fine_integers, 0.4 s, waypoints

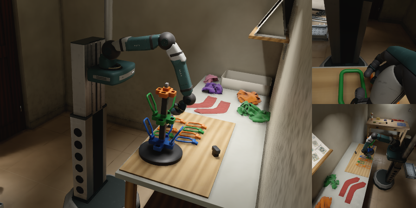R 429 1 910, -9 -45 -89, -85 50 -16, 15, tips 17 26 106, 17 68 108, 6 44 74. Base. Camera 906 -1514 1727, -31 87 -39, 93 36 7
42923,52,90988,13407,-24486,5148,1467,1736,2600,10650,1706,6777,10816,641,4357,7424,0,0,0

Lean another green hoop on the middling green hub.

38240,-633,88692,19494,-23000,1688,1472,1744,2577,10651,1756,6826,10809,641,4366,7410,1,0,2
